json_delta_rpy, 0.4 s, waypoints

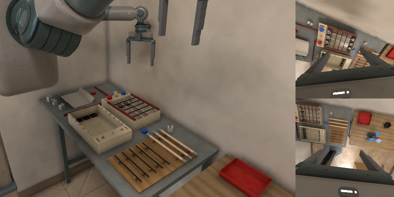R 435 -290 583, 0 0 -100, 0 -100 0, 128. L 682 186 323, -8 -13 -99, 49 -87 7, 128. Base. Camera -103 -767 725, 60 66 -45, 76 -65 5

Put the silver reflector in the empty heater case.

{"right": {"position": {"x": -0.2, "y": 0.5, "z": 0.4}}, "left": {"position": {"x": -78.9, "y": 91.1, "z": -134.3}, "rotation": {"roll": 1.5, "pitch": 2.9, "yaw": 26.5}}}
